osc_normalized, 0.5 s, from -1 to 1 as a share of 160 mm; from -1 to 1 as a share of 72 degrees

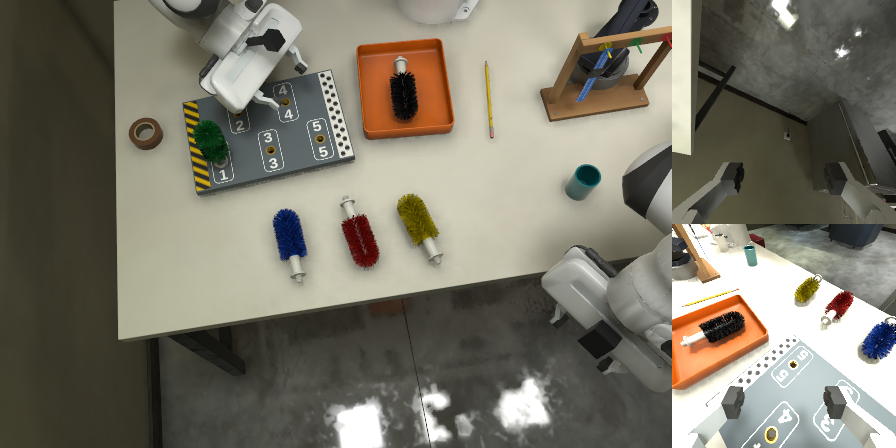R 469 -363 133, -17 84 -52, 98 20 -1, 70. L 516 263 170, 40 -9 -91, 10 99 -5, 70. Camera 826 150 1013, -23 -29 -93, -68 73 -6

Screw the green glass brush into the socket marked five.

[0.255, -0.243, -0.145, -0.011, 0.002, -0.452, -0.74, 0.000, 0.000, 0.000, 0.000, 0.000, 0.000, -0.75]
